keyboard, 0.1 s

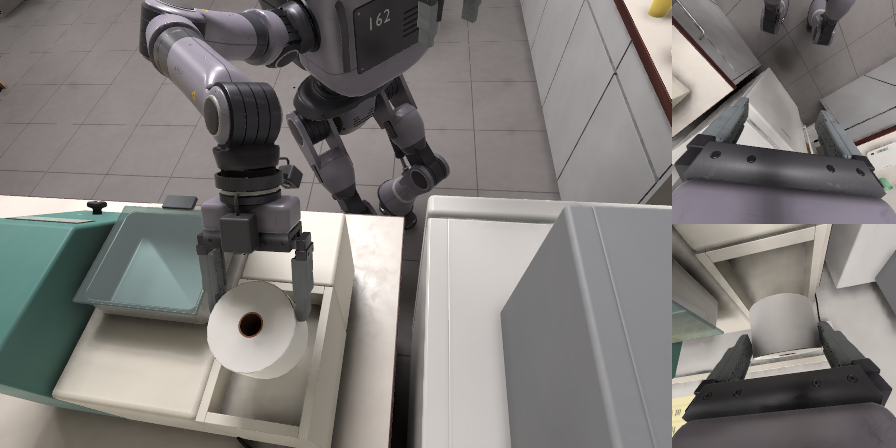R -137 409 179, -7 78 -62, 99 -1 -14, 93. L 153 391 677, 0 100 0, 81 0 59, 94. Camera 648, -10 82 56, 99 12 0

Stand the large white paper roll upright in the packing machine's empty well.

R> a1 f11 x9
